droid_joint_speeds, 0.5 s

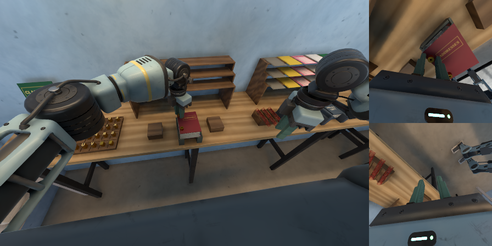R joints 102 79 -71 126 96 -100 -13, 362 -369 1040, -1 0 -100, -87 49 1, 32. L joints 110 -5 -96 52 -86 85 0, 571 -45 962, 1 -1 -100, -83 -55 0, 24. Torso joints 459. Base. Head -8 49. Camera 158 -11 1372, 65 -9 -76, -14 -99 0

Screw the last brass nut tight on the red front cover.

[0.00, 0.00, 0.00, 0.00, 0.00, 0.00, 0.00, 0.71, 0.01, -0.02, -0.02, -0.02, 0.02, 0.00, 2.07, 0.78, 0.000, 0.000, 0.000, 0.000, 0.00, 0.00]
